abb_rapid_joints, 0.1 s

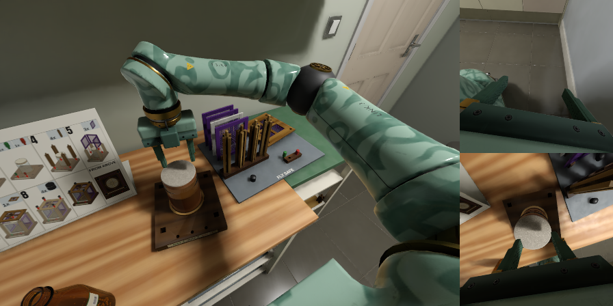R joints 99 20 -82 94 -130 121 41, 481 -57 1032, 0 0 -100, -15 -99 0, 59. L joints -5 26 -55 40 70 -64 17, -97 337 468, -71 -1 -71, 12 98 -13, 110. Torso joints 311. Base. Head -27 44. Camera 149 -36 1350, 64 -32 -70, -45 -89 0
T_ROB_R: MoveAbsJ [99.3,20.3,-82.4,94.1,-130.0,121.2,41.2], vmax, fine, tool0;
T_ROB_R: g_MoveTo 58.6;
T_ROB_L: MoveAbsJ [-5.0,25.6,-54.7,40.1,69.9,-63.7,17.2], vmax, fine, tool0;
T_ROB_L: g_MoveTo 110.0;
Set_torso [311.0];
Set_base [0.0,0.0,0.0];
Set_head [-26.6,44.3];

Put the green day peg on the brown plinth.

T_ROB_R: MoveAbsJ [100.7,27.0,-82.7,97.6,-127.9,121.3,35.7], vmax, fine, tool0;
T_ROB_R: g_MoveTo 32.0;
Set_base [0.1,-0.1,0.0];
